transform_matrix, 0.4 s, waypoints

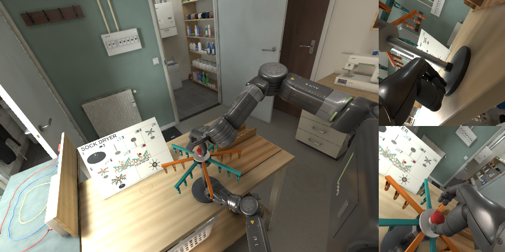R 510 -73 275, 23 -11 -97, 87 -43 26, 53, tips 15 11 124, 24 79 125, 7 79 125, -10 40 66, -21 39 60. L 459 -30 20, 63 22 -74, -75 41 -52, 0, tips 21 -44 80, 17 -51 125, 6 -43 75, -10 -40 66, -22 -38 60. Base. Camera 168 351 758, 55 -62 -56, -81 -57 -15
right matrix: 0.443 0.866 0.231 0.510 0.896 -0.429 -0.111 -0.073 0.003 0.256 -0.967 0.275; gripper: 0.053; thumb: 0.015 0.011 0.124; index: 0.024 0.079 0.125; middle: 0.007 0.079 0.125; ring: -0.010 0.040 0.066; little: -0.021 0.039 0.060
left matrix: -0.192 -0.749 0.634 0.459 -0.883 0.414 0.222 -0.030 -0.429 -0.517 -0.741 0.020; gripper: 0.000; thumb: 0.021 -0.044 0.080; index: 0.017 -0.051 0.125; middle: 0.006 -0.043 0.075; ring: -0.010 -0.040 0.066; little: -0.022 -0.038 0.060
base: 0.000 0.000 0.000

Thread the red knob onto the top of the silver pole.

right matrix: 0.447 0.865 0.229 0.521 0.894 -0.432 -0.116 -0.069 -0.001 0.256 -0.967 0.276; gripper: 0.039; thumb: 0.016 0.020 0.124; middle: 0.007 0.078 0.125
left matrix: -0.196 -0.759 0.621 0.458 -0.880 0.416 0.230 -0.027 -0.433 -0.501 -0.750 0.012; thumb: 0.021 -0.045 0.080; index: 0.017 -0.047 0.123; middle: 0.006 -0.043 0.076
